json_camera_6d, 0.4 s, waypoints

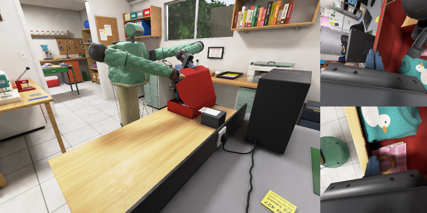R 144 -66 1155, 24 78 57, 72 26 -65, 0. L 238 -278 1057, 32 69 -65, -29 72 63, 2. Base. Camera 468, -2 -92 -39
{"right": {"position": [0.144, -0.066, 1.155], "rotation": [0.656, -0.566, 0.499, 0.716, 0.258, -0.649], "gripper": 0.000}, "left": {"position": [0.238, -0.278, 1.057], "rotation": [-0.902, 0.018, -0.431, -0.287, 0.722, 0.630], "gripper": 0.002}, "base": [0.000, 0.000, 0.000]}

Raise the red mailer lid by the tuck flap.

{"right": {"position": [0.144, -0.066, 1.155], "rotation": [0.656, -0.566, 0.499, 0.716, 0.258, -0.649], "gripper": 0.002}, "left": {"position": [0.237, -0.270, 1.063], "rotation": [-0.917, 0.062, -0.395, -0.184, 0.812, 0.554], "gripper": 0.004}, "base": [0.000, 0.000, 0.000]}
